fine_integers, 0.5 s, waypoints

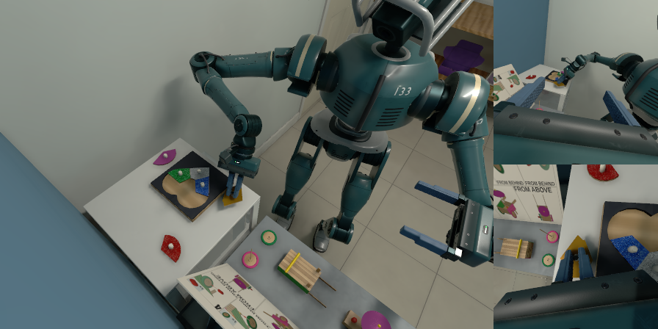R 443 -273 936, 53 4 -84, 7 -100 0, 12. L 435 135 1155, -15 -99 -7, -99 15 4, 110. Base. Camera 814 -81 1619, -56 -23 -79, -42 91 3
44302,-27315,93606,-29971,-1018,-8711,1164,43550,13502,115502,11602,-13079,10384,11000,0,0,0

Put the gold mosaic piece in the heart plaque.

46150,-36092,95434,-29855,-1550,-8666,0,43548,13474,115506,11606,-13082,10383,11000,-11,-9,-1
